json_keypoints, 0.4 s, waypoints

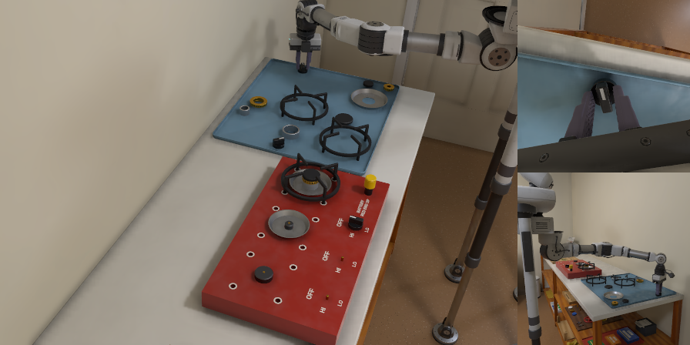R 877 -167 28, 0 0 -100, -91 -40 0, 26. Base. Camera 316 1848 1164, 26 -74 -62, -93 -36 4
{"arm": {"points": [876.5, -167.1, 148.3, 897.5, -158.1, 28.3, 855.8, -176.5, 28.3]}, "base": [0.0, 0.0, 0.000]}

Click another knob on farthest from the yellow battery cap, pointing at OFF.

{"arm": {"points": [876.4, -167.0, 148.6, 885.7, -163.3, 28.6, 867.4, -171.4, 28.6]}, "base": [-0.2, 0.0, 0.000]}
